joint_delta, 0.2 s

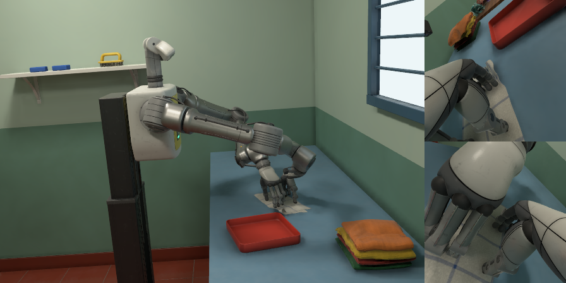R joints 71 30 -86 84 111 -45 -58, 587 30 817, 0 2 -100, -33 94 2, 73, tips 11 6 134, 25 95 136, 7 95 135, -11 96 132. L joints 57 43 -93 116 27 -40 41, 504 -1 816, 6 0 -100, -39 92 -2, 73, tips 11 -6 134, 24 -95 135, 6 -95 135, -11 -96 131. Torso joints 763. Base. Camera 298 -1704 1482, -2 98 -22, 100 0 -7

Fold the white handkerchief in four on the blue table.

R496499503495503498493491t500509500i499496500m500497500r500495500 L498499499497500502499489t500491500i500506500m500503500r500506500 B500500500
